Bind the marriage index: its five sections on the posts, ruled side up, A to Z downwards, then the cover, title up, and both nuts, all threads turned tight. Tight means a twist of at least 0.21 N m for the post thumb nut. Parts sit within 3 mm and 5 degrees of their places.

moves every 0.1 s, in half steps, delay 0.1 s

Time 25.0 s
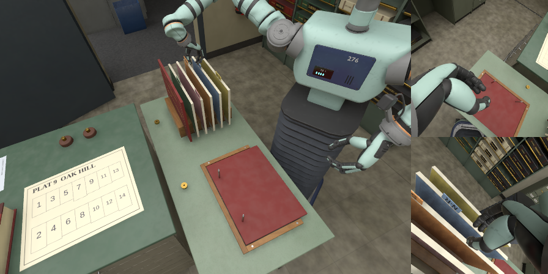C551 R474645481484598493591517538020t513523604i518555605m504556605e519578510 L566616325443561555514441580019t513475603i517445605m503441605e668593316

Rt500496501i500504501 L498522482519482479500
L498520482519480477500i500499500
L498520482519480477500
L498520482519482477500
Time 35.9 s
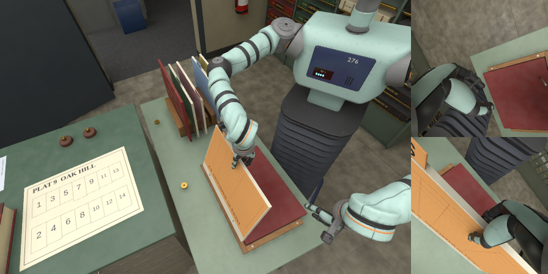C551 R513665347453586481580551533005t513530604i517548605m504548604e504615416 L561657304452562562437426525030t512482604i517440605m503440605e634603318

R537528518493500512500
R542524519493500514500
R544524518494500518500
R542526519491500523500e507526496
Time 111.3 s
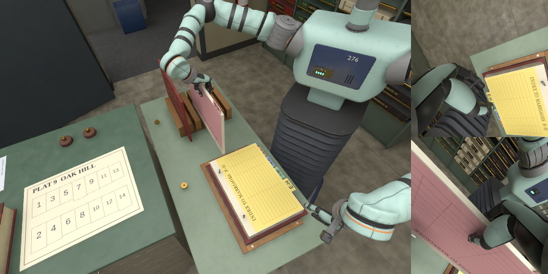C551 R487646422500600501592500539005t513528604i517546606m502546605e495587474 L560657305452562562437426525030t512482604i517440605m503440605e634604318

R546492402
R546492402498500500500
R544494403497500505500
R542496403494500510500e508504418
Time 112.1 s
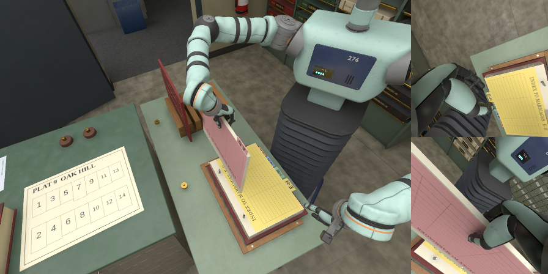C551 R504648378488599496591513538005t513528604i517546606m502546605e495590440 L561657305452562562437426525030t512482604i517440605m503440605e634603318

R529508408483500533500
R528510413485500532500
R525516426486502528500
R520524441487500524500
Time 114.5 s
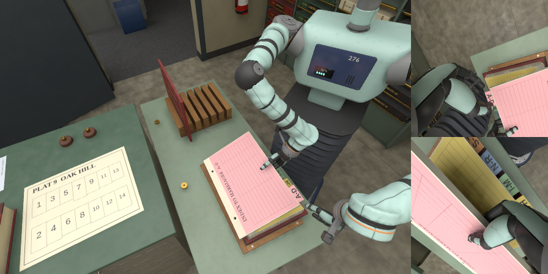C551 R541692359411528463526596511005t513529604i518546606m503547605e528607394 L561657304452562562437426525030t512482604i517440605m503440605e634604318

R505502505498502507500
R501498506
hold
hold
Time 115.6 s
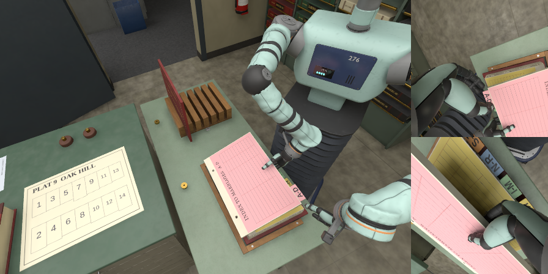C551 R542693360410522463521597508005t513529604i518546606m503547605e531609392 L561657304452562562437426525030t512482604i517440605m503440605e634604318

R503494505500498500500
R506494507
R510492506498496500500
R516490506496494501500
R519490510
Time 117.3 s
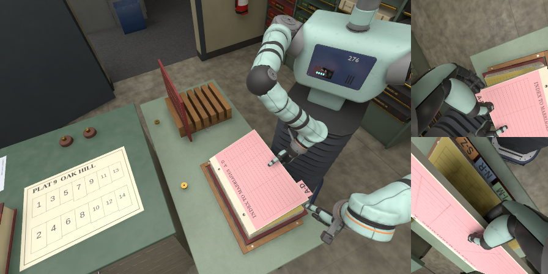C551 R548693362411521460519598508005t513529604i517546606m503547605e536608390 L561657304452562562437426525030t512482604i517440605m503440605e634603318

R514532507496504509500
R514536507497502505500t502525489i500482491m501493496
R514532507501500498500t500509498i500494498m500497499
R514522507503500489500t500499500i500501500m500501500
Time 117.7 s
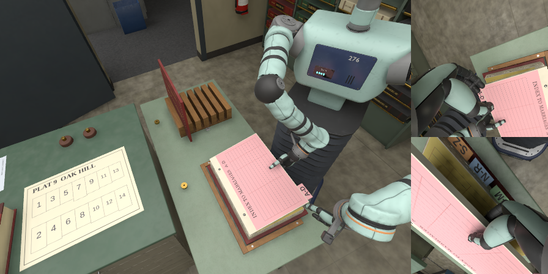C551 R550700363409515462514599505005t513529604i517546606m503547605e542616388 L561657304452562562437426525030t512482604i517440605m503440605e634604318

R516512508506500482500t500498500
R519506512509500477500t500497500i500500499m500500499
R519504512510500475500t500496500i500500499m500500499
R517502510510500475500t500494500i500505499m500504499
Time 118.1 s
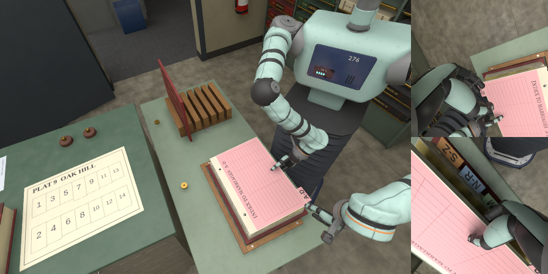C551 R553705364411528464526596510011t513528604i517550607m503551606e538619390 L561657304452562562437426525030t512482604i517440605m503440605e634604318

R516500508508500475500t500494500i500508498m500506498
R516500508509500477500t500497500i501507498m500506498
R519500510509500479500
R521500509507500480500
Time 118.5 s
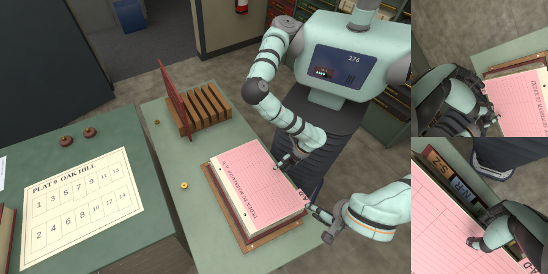C551 R557707366418546467543589518025t513522604i517559605m503559605e531621394 L561657304452562562437426525030t512482604i517440605m503440605e634604318

R521496511506500482500i501498500m501498499
R519492512504498484500i500497500m501498500
R515482511507500486500i500497501m500498501
R515472509507500486500
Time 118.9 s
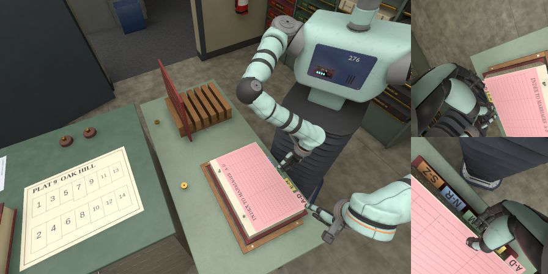C551 R562707368425559469554581522025t513522604i518559604m504559604e527622396 L561657304452562562437426525030t512482604i517440605m503440605e634604318

R510464506504500484500
R507460504505500486500m500499500
R503466503504500491500
R501476504502500493500
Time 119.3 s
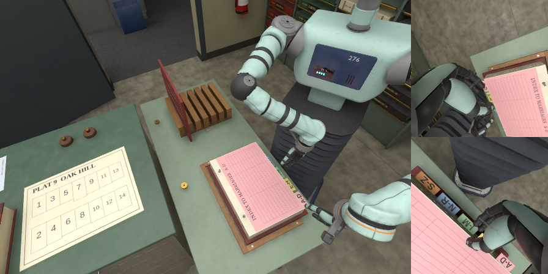C551 R565700369433568472563573526023t513522604i518557605m503557605e522619399 L561657304452562562437426525030t512482604i517440605m503440605e634604318

hold
R500494502
hold
R500498502
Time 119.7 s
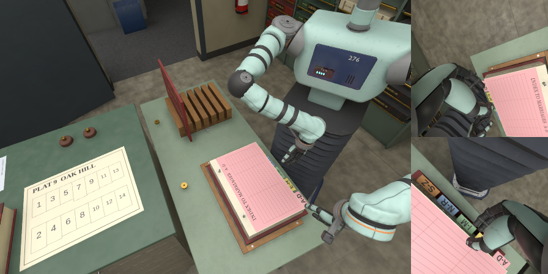C551 R565697369435571472565571527023t513522604i518557605m503557605e521618400 L561657304452562562437426525030t512482604i517440605m503440605e634604318

hold
hold
R489492507502502500500
R476484512501500498500
R460476520501500496500
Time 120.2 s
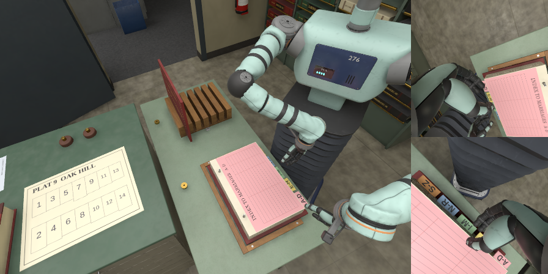C551 R564697370435571473565571527023t513522604i518557605m503557605e520617400 L561657304452562562437426525030t512482604i517440605m503440605e634604318

R443468527502500493500e448468546
R428460532504500493500
R418454537504500493500
R415452538504500491500
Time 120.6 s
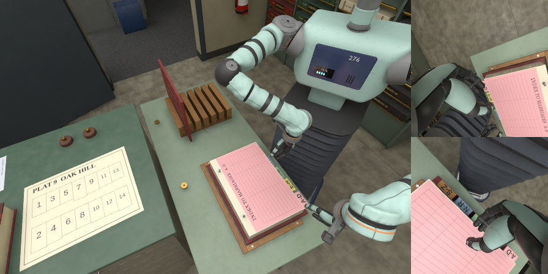C551 R552690375438574474569567528023t513522604i518557605m503557605e508610410 L561657304452562562437426525030t512482604i517440605m503440605e634604318

R415452538504500491500
R415452538504500493500
R416450537504500493500
R416450535506500492500
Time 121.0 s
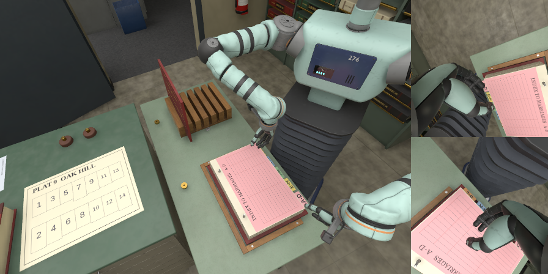C551 R533680383444579476573561530023t513522604i518557605m503557605e496601431 L561657305452562562437426525030t512482604i517440605m503440605e634604318

R414452536506500492500
R414452536504502491500
R416452537504502491500
R415452538504500493500
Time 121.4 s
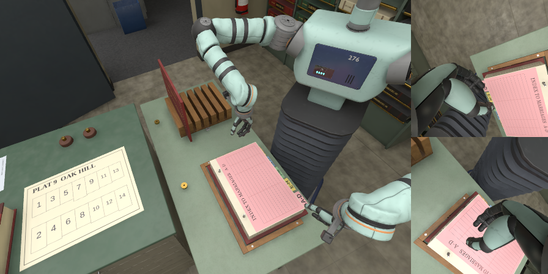C551 R514670391450584478578554532023t513522604i518557605m503557605e492594452 L561657305452562562437426525030t512482604i517440605m503440605e634604318

R416452535504500493500
R416452535506500492500e508476541
R416452535506500492500
R416450535504500493500
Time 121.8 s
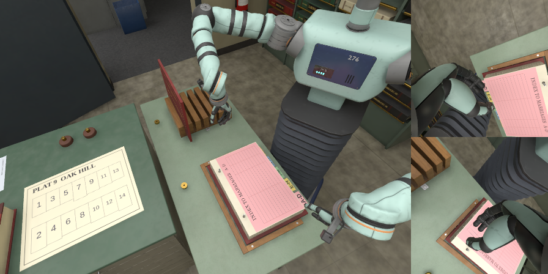C551 R495660399457588481581547534023t513522604i518557605m503557605e493588465 L561657305452562562437426525030t512482604i517440605m503440605e634604318

R416452535504500493500
R419454541505500495500
R425458545505500495500
R433468556505500495500
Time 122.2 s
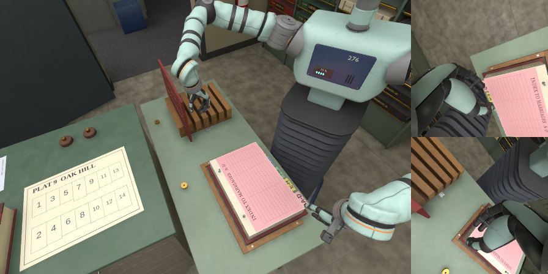C551 R476650407463591483584541535023t513522604i518557605m503557605e494586471 L561657305452562562437426525030t512482604i517440605m503440605e634604318

R443476568
R452484580504500499500
R459492591
R461496594
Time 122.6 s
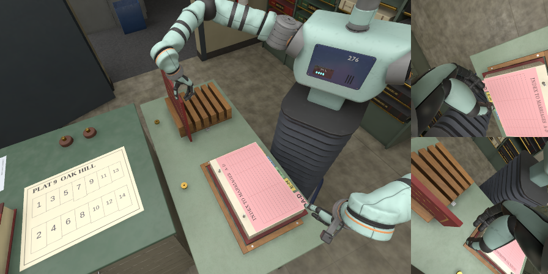C551 R462645422467593485586537536023t513522604i518557605m503557605e496585478 L561657305452562562437426525030t512482604i517440605m503440605e634604318

R464496595502502500500
R464496595504502499500
R463496594
R465496591502500500500
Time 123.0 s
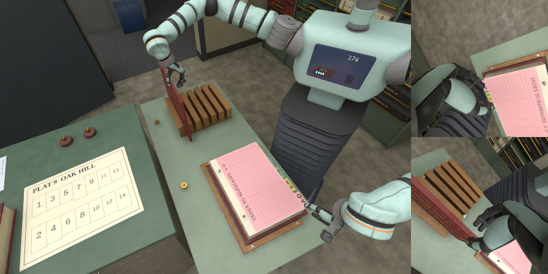C551 R453645443468593485586536536023t513522604i518557605m503557605e499586489 L561656305452562562437426525030t512482604i517440605m503440605e634604318

R467496584
R472496571
R480496559
R487496538
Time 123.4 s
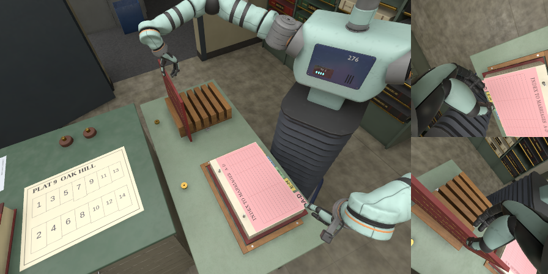C551 R445644462468594485587535536023t513522604i518557605m503557605e501587494 L561656305452562562437426525030t512482604i517440605m503440605e634604318

R493496522502500501500
R499496511
hold
hold
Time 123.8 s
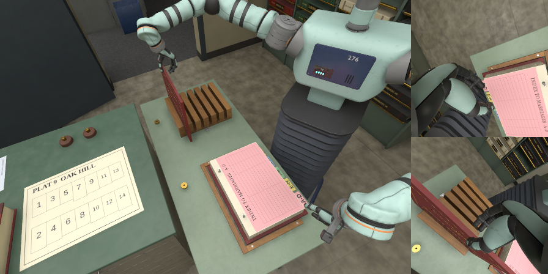C551 R442644468468594486586535536023t513522604i518557605m503557605e502588494 L561657305452562562437426525030t512482604i517440605m503440605e634604318

hold
hold
R506494499
R505494497
R505496497
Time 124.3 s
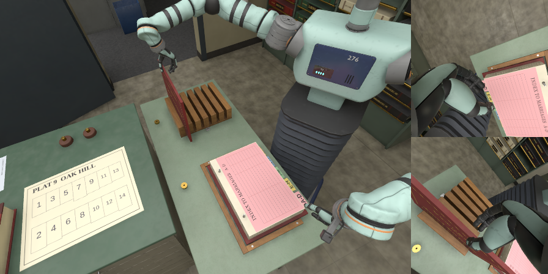C551 R443644468468594486586535536023t513522604i518557605m503557605e502588494 L561656305452562562437426525030t512482604i517440605m503440605e634604318

hold
hold
R502500501503500495500
R502504500504500491500
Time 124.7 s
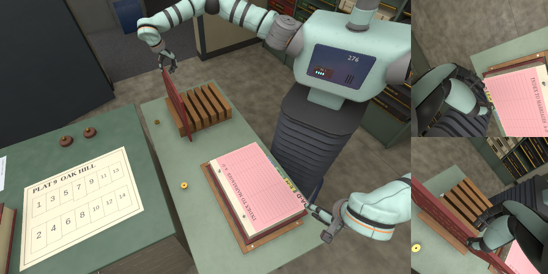C551 R443644467469594487587534537023t513522604i518557605m503557605e502588494 L561656305452562562437426525030t512482604i517440605m503440605e634604318

R501510498506500484500e482500459
R500516500509500479500e473502443
R500520498512500474500
R501526498512500472500
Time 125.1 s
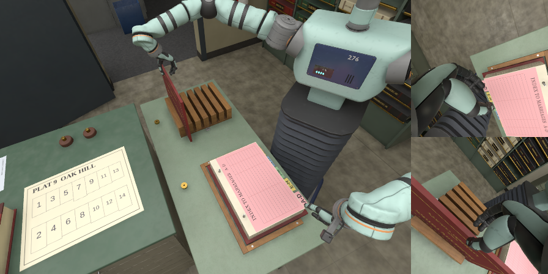C551 R443648467482598492590519538023t513522604i518557605m503557605e498588486 L561656305452562562437426525030t512482604i517440605m503440605e634604318

R501532498509500477500
R502538500508500484500
R504544501506500490500
R505546503
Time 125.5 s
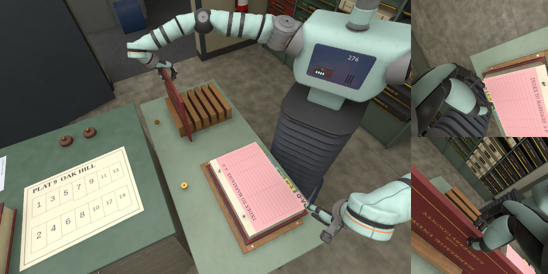C551 R443657467499600499592501539023t513522604i518557605m503557605e492595471 L560657305452562562437426525030t512482604i517440605m503440605e634604318

R505540503
R506532500500500500500
R506522500
R504512501
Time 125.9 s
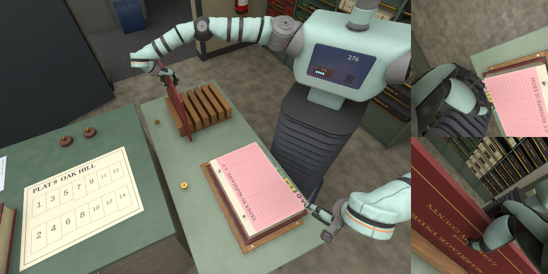C551 R443666467500600500592500539023t513522604i518557605m503557605e491602469 L561656305452562562437426525030t512482604i517440605m503440605e634604318

hold
hold
Rt500502500i500497500m500497500
Rt500504500i500495500m500495500
Ri500495500m500495500
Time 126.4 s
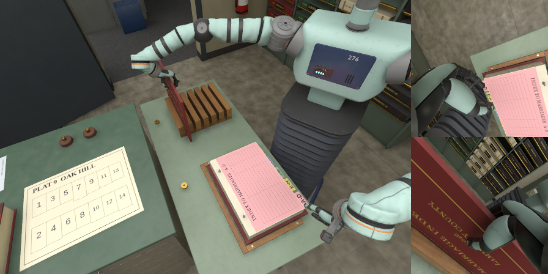C551 R443667467500600500592500539021t513523604i518556605m503555605e491603469 L561657305452562562437426525030t512482604i517440605m503440605e634604318

Rt500504500i500495500m500495500
Rt500504500i500495500m500495500
Ri500495500m500495500
Rt500504500i500494500m500495500
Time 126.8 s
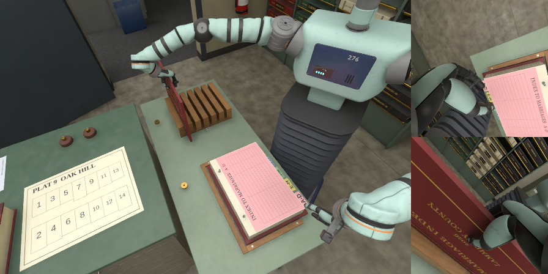C551 R443667467500600500592500539010t513527604i518550606m503549605e491603469 L561657305452562562437426525030t512482604i517440605m503440605e634604318

Rt500499500i500497500m500499500
Rt501515495i499490496m500495498
Rt504530485i498482490m501491494
Rt506540476i498476485m501487492
R504490501t506538477
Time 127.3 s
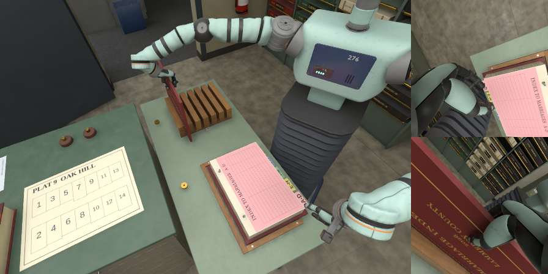C551 R443667467500600500592500539006t513528604i518546605m504547605e491603469 L561657305452562562437426525030t512482604i517440605m503440605e634604318

R506482500i497475486m499487493
R506468500
R508450498
R511432495
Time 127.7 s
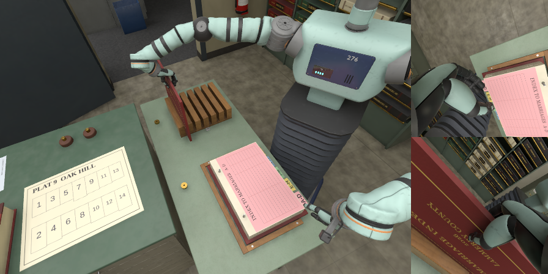C551 R443665467500600500592500539005t513530604i517547605m503547605e491601469 L560657305452562562437426525030t512482604i517440605m503440605e634604318

R512412491
R516412482
R519422470
R525436453
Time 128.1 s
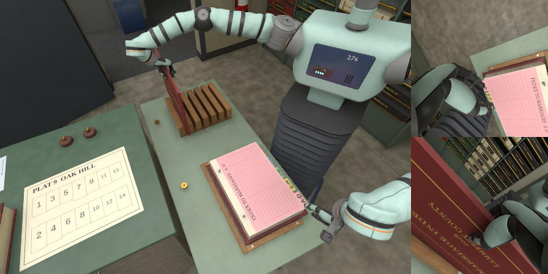C551 R444650465500600500592500539005t512529604i517546605m502547605e493592471 L561656305452562562437426525030t512482604i517440605m503440605e634604318

R532452437
R536466429
R535476432i499474485
R529486450
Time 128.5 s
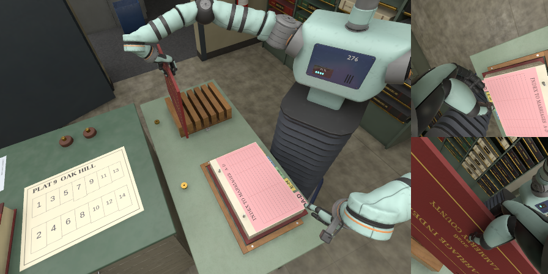C551 R449640452500600500592500539005t513530604i517547605m502547605e494585470 L560657305452562562437426525030t512482604i517440605m503440605e634604318

R521490470
R513492486
hold
hold
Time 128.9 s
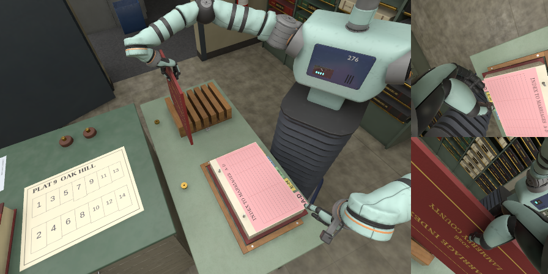C551 R453639444500600500592500539005t513530604i517547605m502547605e494584468 L560657305452562562437426525030t512482604i517440605m503440605e634604318

hold
hold
hold
R510490500
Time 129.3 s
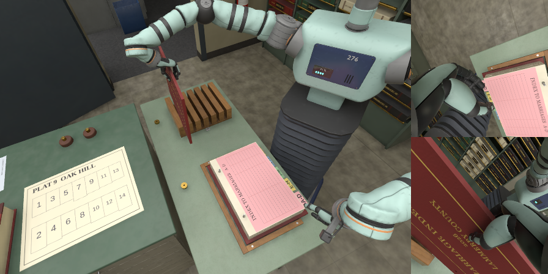C551 R453640445500600500592500539005t513530604i517547605m502547605e494584468 L560656305452562562437426525030t512482604i517440605m503440605e634604318

R510490500
Rt505537478i499474484
hold
hold
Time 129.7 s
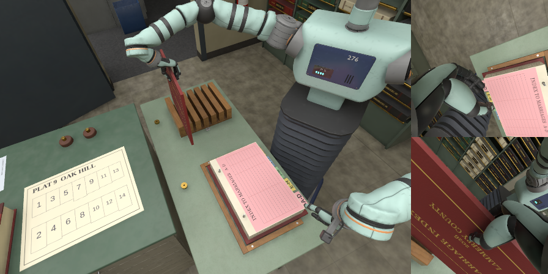C551 R453639444500600500592500539005t513530604i517547605m502547605e495584469 L560657305452562562437426525030t512482604i517440605m503440605e634604318

R512490489
R520490474
R532490455499500502500
R542490438499500504500
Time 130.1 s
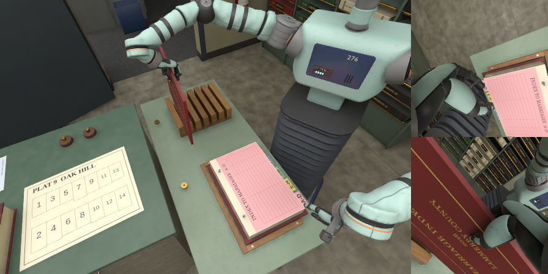C551 R454639442500600500592500539005t513530604i517547605m502547605e495584468 L560656305452562562437426525030t512482604i517440605m503440605e634604318

R549488424499500504500
R555488412497500503500
R557490407497500503500
R557490407497500505500
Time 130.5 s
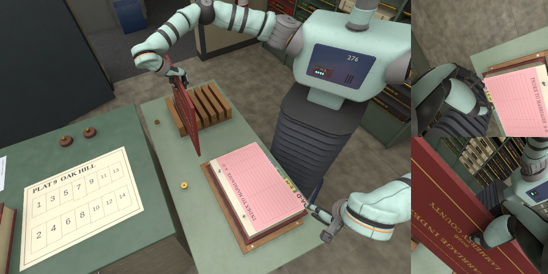C551 R464639425497600499592503539005t513530604i517547605m502547605e494584465 L560657305452562562437426525030t512482604i517440605m503440605e634604318

R557490407497500505500t504537478m503487493
R558492409495500505500
R556494412494500510500
R557496416493500514500
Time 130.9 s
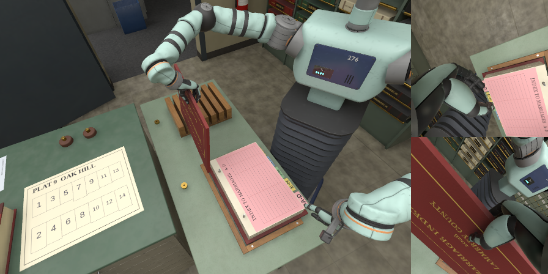C551 R475639404493600498592507539005t512529604i517547605m500546605e493586456 L560657305452562562437426525030t512482604i517440605m503440605e634604318

R560498417494502516500
R560500417492502518500
R558502420492500518500m504486492
R558502420492500518500
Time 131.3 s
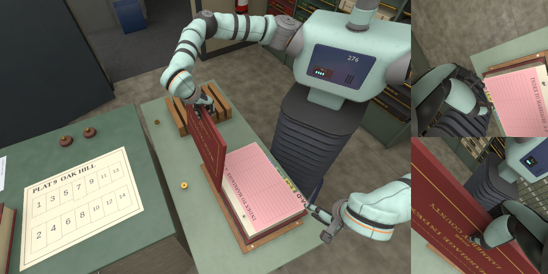C551 R487641385481598494590520538005t512529604i517546605m501546605e494588446 L560657305452562562437426525030t512482604i517440605m503440605e634603318

R558502420491500521500
R558502420491500521500
R558502420493500520500
R557504422493500520500
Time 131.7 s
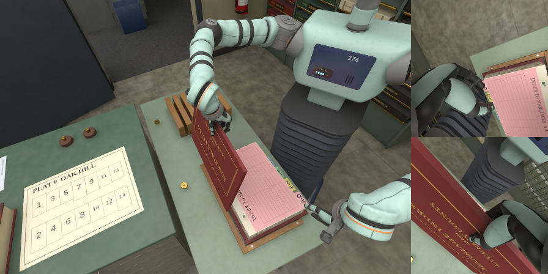C551 R498643367467594490587534537005t512529604i517546605m502546605e498590432 L560657305452562562437426525030t512482604i517440605m503440605e634603318

R553510429492502518500
R545518441492500516500
R532528461493500514500
R524538480496500509500
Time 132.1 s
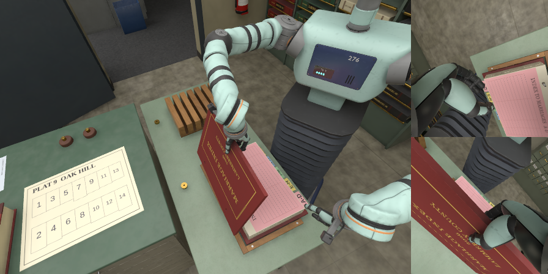C551 R509647350456588486582546535005t512528604i517546605m502546605e505592418 L561657304452562562437426525030t512482604i517440605m503440605e634603318

R517546496
R516548506495500505500
R521542511496500507500
R531536515496500509500
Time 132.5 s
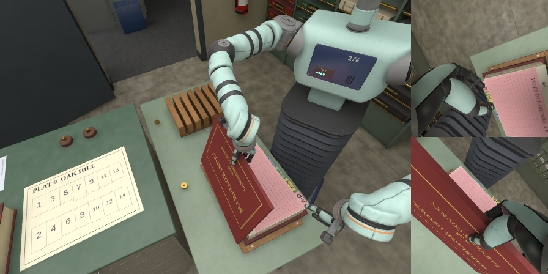C551 R513659348452586484580550533005t512528604i517546605m502546605e505599415 L561657304452562562437426525030t512482604i517440605m503440605e634603318

R539530517495500512500
R544526518493500514500
R544524520493500514500
R542526520494500516500
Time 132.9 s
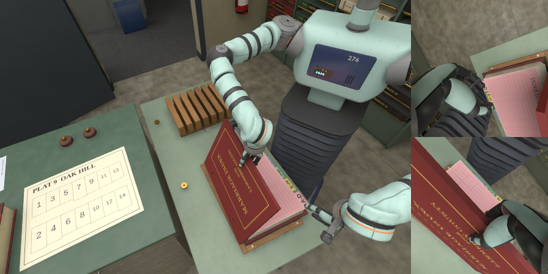C551 R520668350445582481575558531005t512528604i517546605m502546605e505603416 L561657304452562562437426525030t512482604i517440605m503440605e634603318

R542528520493500520500
R544530518491500523500t505538477i499476486
R544532518490500527500
R544532520487500530500
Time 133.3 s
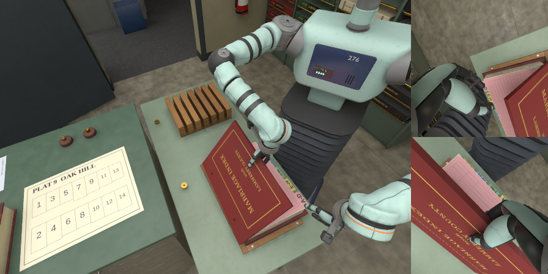C551 R528675354434572477566569528005t511529604i517545605m502546605e506605413 L561657304452562562437426525030t512482604i517440605m503440605e634603318

R544532520485500532500
R542534520486500534500
R544534520486500534500
R544532518486500534500e561514448
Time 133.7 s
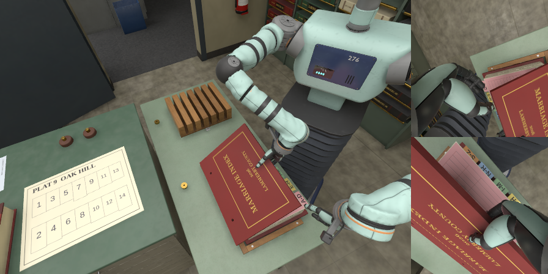C551 R536683357419551471547586519005t511529604i517546605m502546605e513608405 L561657304452562562437426525030t512482604i517440605m503440605e634603318

R539530517489500530500e569508448
R532526515490500525500e569504454
R523516511493500520500e552506469
R515508509497500513500e534508481
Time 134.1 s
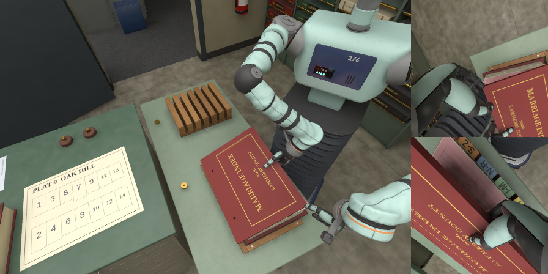C551 R543691360410528467526596510005t511529604i517546605m502546605e528610394 L561657304452562562437426525030t512482604i517440605m503440605e634604318

R508502506
R503496505499500502500
hold
hold
